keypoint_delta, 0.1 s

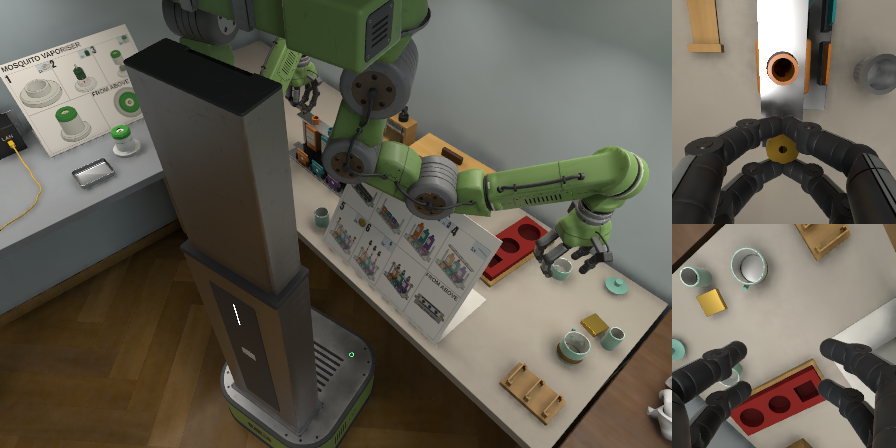R 463 802 599, 0 100 0, -99 0 -10, 56, tips 18 -36 146, 18 36 147, -18 36 147, -18 -36 146. L -108 874 1263, 0 100 0, -77 0 -64, 0, tips 19 4 145, 18 -7 145, -18 -6 146, -18 5 146. Base. Camera 1039, -1 75 66, 100 1 0

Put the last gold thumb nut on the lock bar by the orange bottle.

R500500500505500501496500500t500500500i500500500m500500500r500499500 L500504500497501497504501503t500488494i500518491m500519490r500481490 B500500500
